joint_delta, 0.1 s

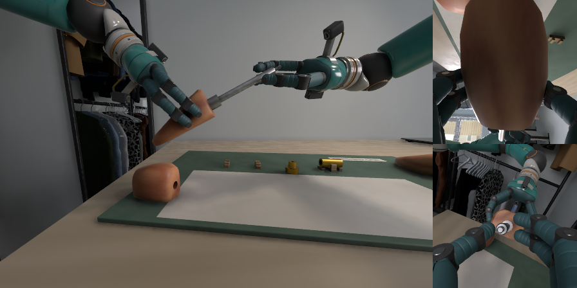R joints 133 78 -120 97 26 65 128, 495 -88 211, -19 98 -8, 90 21 39, 21, tips 0 -20 145, 12 18 146, -12 18 147. L joints 128 76 -94 110 -42 44 39, 494 44 144, -2 -72 -70, 100 -3 0, 75, tips 0 47 145, 12 -46 146, -12 -43 146. Torso joints 346. Base. Head 0 10. Camera 183 0 143, 98 0 -18, 0 -100 0

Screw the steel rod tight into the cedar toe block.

R501441536400394600352500t500501500i500500500m500500500 L498500501500501499498485t500453486i500538491m500538489 T501 B500500500 E500500
